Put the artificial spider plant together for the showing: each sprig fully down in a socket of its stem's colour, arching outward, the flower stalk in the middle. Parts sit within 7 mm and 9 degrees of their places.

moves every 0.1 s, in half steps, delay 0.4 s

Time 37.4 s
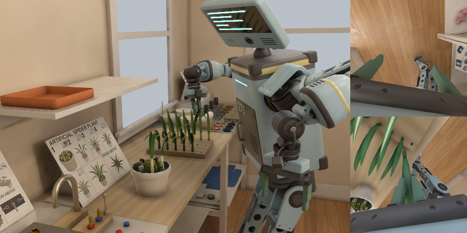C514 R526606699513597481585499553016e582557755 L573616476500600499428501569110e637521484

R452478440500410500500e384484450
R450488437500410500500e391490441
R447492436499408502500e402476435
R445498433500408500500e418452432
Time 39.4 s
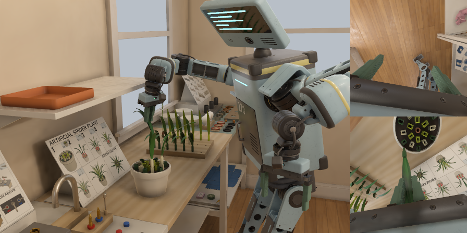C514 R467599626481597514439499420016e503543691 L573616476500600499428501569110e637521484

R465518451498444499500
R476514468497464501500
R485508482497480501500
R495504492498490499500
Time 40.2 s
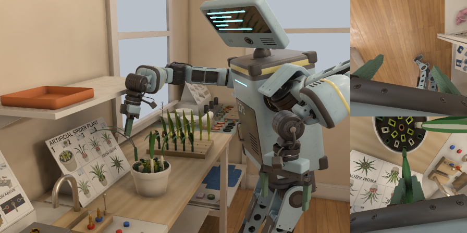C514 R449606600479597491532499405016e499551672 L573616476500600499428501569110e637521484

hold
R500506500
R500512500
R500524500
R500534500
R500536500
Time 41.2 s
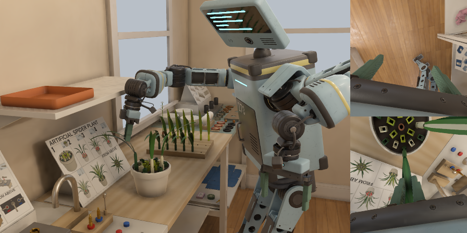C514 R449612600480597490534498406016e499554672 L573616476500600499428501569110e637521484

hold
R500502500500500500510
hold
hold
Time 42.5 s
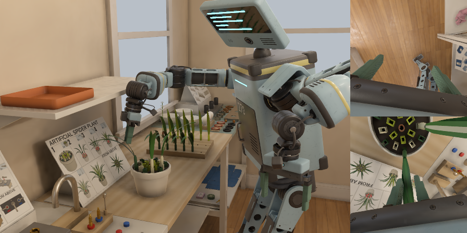C514 R449612600479597491534498406026e499554672 L573616476500600499428500569110e637521484

R541504562500588500500
R541506564501590498500e507488534
R543506563501590498500
R544506561499592497500
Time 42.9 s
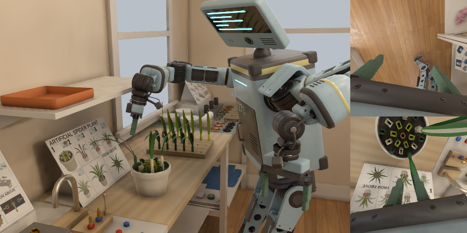C514 R454606606477597496509498400026e500550679 L573616476500600499428500569110e637521484

R546508561497592497500
R545508559497590497500
R545506559497590497500
R545506557494590498500
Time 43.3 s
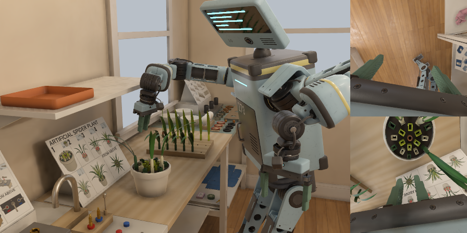C514 R463606619480597511446498416026e501547687 L573616476500600499428500569110e637521484

R543508556494592500500e522504561
R542508554494590500500e528504563
R542508554493590502505e535506568
R542508554492590504500e540506572
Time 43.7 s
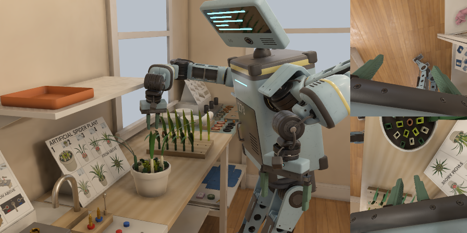C514 R474608634494598519402498479026e504549697 L573616476500600499428500569110e637521484

R542510554495590502500
R540510555496590505500
R538506554495590507500
R539508557496590505500
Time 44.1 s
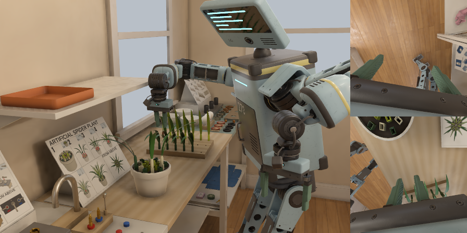C514 R484609647505599513412498547030e510550711 L573616476500600499428500569110e638521484

R539508557498590506500
R539510557500590506500e567504556
R539510557502590505500e567504550
R537508556502590505500e568508546
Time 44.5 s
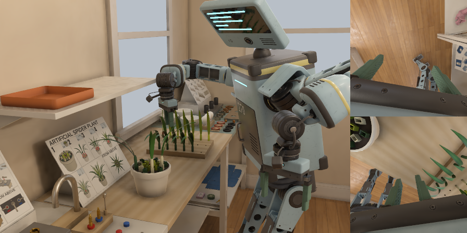C514 R493611659507600504462499592031e521552727 L573616476500600499428500569110e637521484

R539510557503590503500e570510542
R538510559504590501500
R538506559502592501500
R539508557502590501500
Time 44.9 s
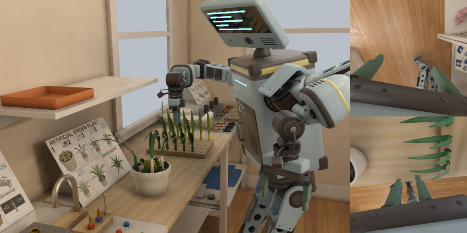C514 R501613672503600500530500595031e536554740 L573616476500600499428500569110e637521484

R540510555502586501500
R534510548500574500500
R526508539501560498500
R518506526501542498500
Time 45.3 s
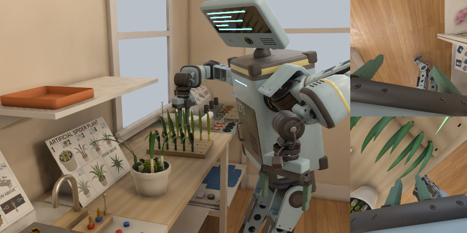C514 R510615684500600500585500553031e552557749 L573616476500600499428500569110e637521484

R512504515500524500500
R504502506500512500500
R501500503
hold
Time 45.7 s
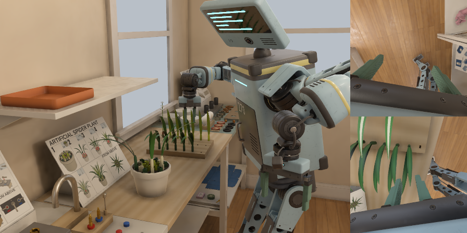C514 R517617695500600500600500499031e568559753 L573616476500600499428500569110e637521484

hold
R496516499
R494532498
R496548501
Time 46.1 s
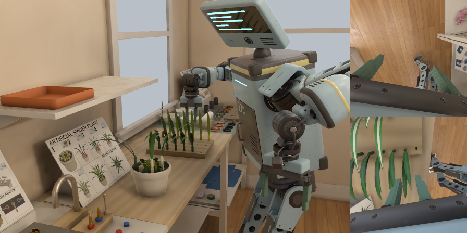C514 R519618697500600500599500487031e571559754 L573616476500600499428501569110e637521484

R497560501
R500558500
R500548500502500501500
R500528500
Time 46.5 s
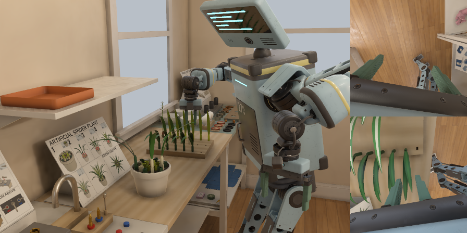C514 R518622697500600500599500487031e570560754 L573616476500600499428501569110e637521484

R500514500
hold
hold
R500500500500500500492
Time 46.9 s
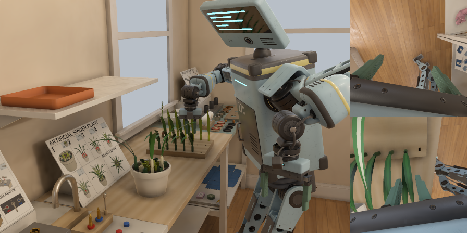C514 R518634697501600501599499487031e567561753 L573616476500600499428501569110e637521484

hold
R500500500500500500492
R500500500500500500492
R500500500500500500492
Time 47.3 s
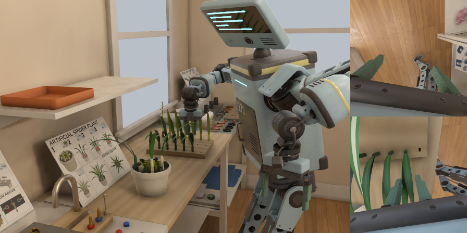C514 R518635697500600501599500487031e567561753 L573616476500600499428501569110e637521484

R500500500500500500493
R500498500
R500492500500500500493
R500484500
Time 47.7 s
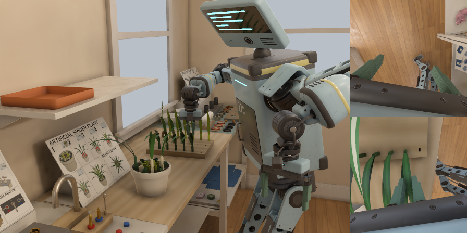C514 R518635697500600501599500487016e567561753 L573616476500600499428501569110e637521484

R500474500
R500468500
R500470500
R500476500
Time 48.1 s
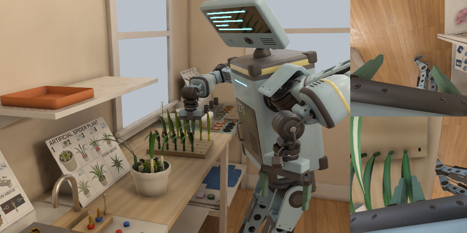C514 R518634697500600501599500487015e567561753 L573616476500600499428501569110e637521484

R500488500
hold
R500500500
hold
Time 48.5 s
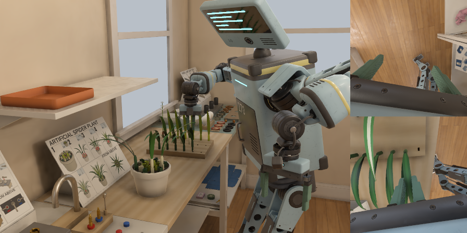C514 R518628697500600501599500487015e569560753 L573616476500600499428500569110e637521484

R501498498
R496492492
R493484485
R492478476
R491474465500498500500
R486466444500494500500
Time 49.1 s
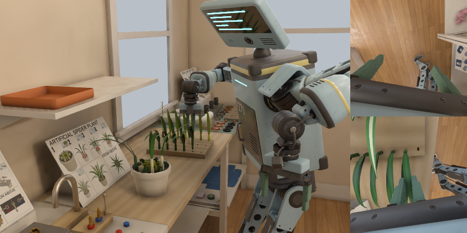C514 R518626697500600501599500487015e569560753 L573616476500600499428501569110e637521484

R480460425498492499500e416480474
R473456411498488499500e399470461
R469456404500484500500e389468447
R462458399500480500500e388468434
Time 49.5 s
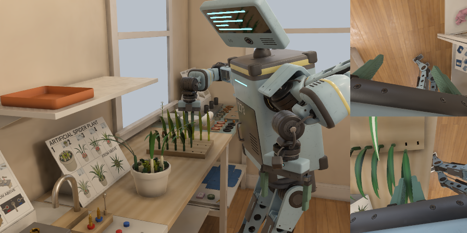C514 R516621690500600501599500488015e563559752 L573616476500600499428501569110e637521484

R454456398499478502500
R446458397497482501500
R439464399498486499500
R430468400
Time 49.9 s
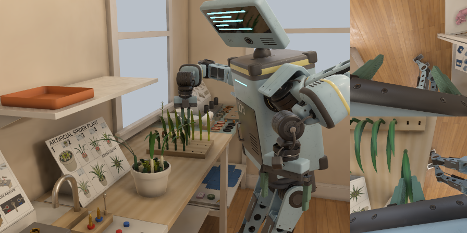C514 R510612670500600501600500499015e541554744 L573616476500600499428501569110e637521484

R427470401499498502500
R426474399499504504500e445476399
R428478399497508503500
R431482398497510501500
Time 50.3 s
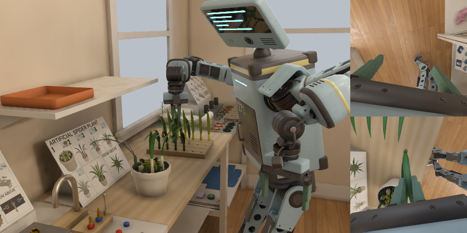C514 R498603648501600501599499511015e519548725 L573616476500600499428501569110e637521484

R435490398499512502500
R439494393499514504500
R445500388499516504500
R452506387499518502500
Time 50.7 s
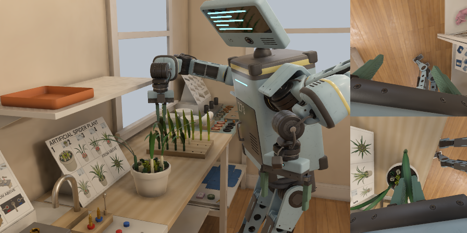C514 R482597625500600500600500508015e506543702 L573616476500600499428501569110e637521484

R460512388499518502500
R472516401499518502500
R484518422499516502500
R493516449499512502500
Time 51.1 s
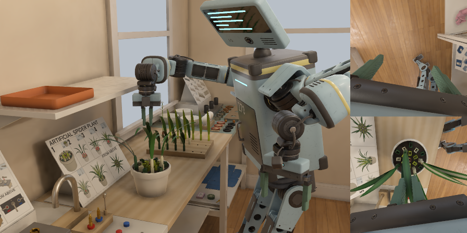C514 R469596601500600499600500497015e501543675 L573616476500600499428501569110e637521484

R498512471499508502500
R498506489499504502500
hold
hold
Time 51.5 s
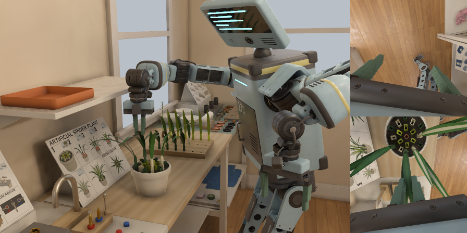C514 R465600580500600500599500485015e503546649 L573616476500600499428501569110e637521484

hold
hold
R499508502
R499516504
R499526502
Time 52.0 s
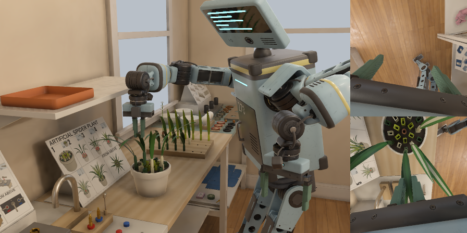C514 R464601578499600499598501482015e504547645 L573616476500600499428501569110e637521484

R500534500
R500536500
R499530502
R500518500
R500506500
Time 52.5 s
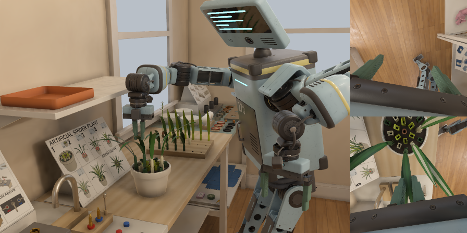C514 R464604578499600499598501482015e504549645 L573616476500600499428501569110e637521484

hold
hold
R499502502500500500511
hold
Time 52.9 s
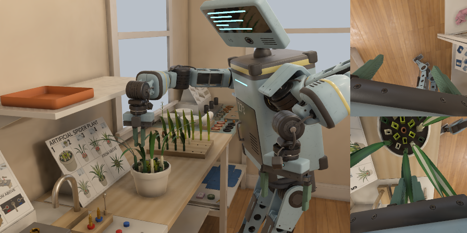C514 R464610578499600499598501482015e503552645 L573616476500600499428500569110e637521484

hold
hold
R501490498
R501476498
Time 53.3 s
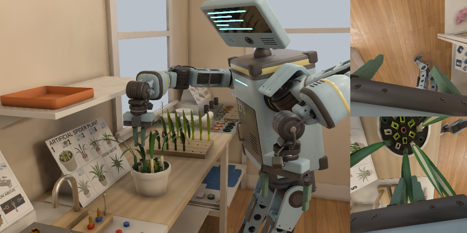C514 R464610578499600499598501482023e503552646 L573616476500600499428501569110e637521484

R500462506
R499454521500498500500
R499458549500496500500
R502472584500492500500
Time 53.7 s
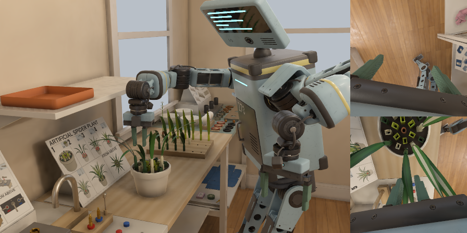C514 R464609578499600499598501482026e503552646 L573616476500600499428501569110e637521484

R507486611500490500500
R514496624501490498500
R525502626501492498500
R533504625500494500500
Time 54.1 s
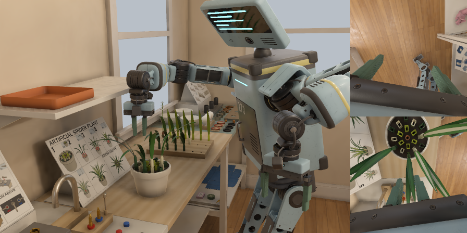C514 R464600586498600499599502485026e502546652 L573616476500600500428500569110e637521484

R539504622
R541506621
R543508622501502498500e547500617
R545508623501504498500
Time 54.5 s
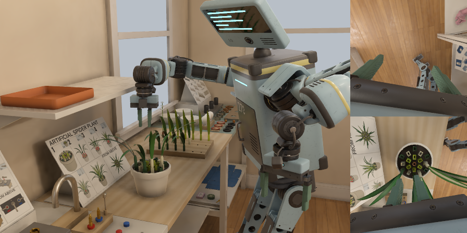C514 R468599613498600499600502491026e501544680 L573616476500600500428500569110e637521484

R546508621499504497500
R546510619499506497500
R546512619501508498505
R546510621501510498500
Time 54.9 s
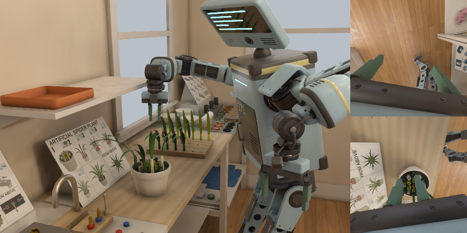C514 R476600636497600499600502491026e509545708 L573616476500600500428500569110e637521484

R548510620500510500500
R548510620500510500500
R548512620498510499500
R549512618499510497500
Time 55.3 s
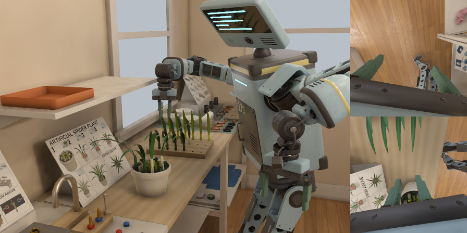C514 R487602666498600498599502486031e525548731 L573616476500600499428500569110e637521484

R549512618501512498500
R547512617500512500500
R547514617500512500500e608524518
R547514617500512500500e601530509
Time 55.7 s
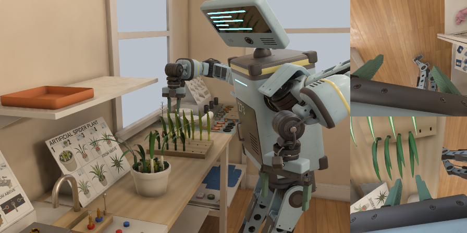C514 R498604693498600497598502478031e550554748 L573616476500600499428500569110e637521484

R545514606500510500500
R536512590502510501500
R527514565503508499500
R517508542
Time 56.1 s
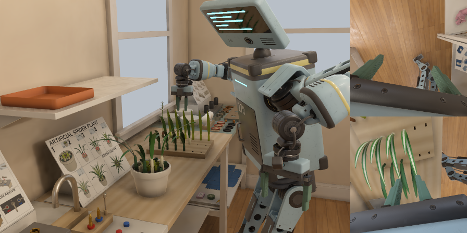C514 R508607719498600497595501469031e575559754 L573616476500600499428501569110e637521484

R509506522
R503502510
hold
R500500500500502500500
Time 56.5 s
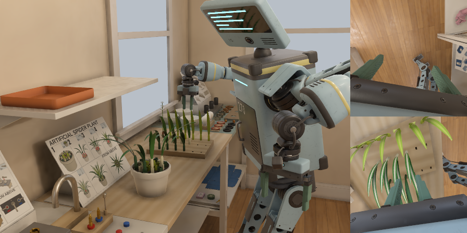C514 R515610735497600497593501463031e591564754 L573616476500600499428500569110e637521484

hold
hold
R498514499501500498500
R498532499
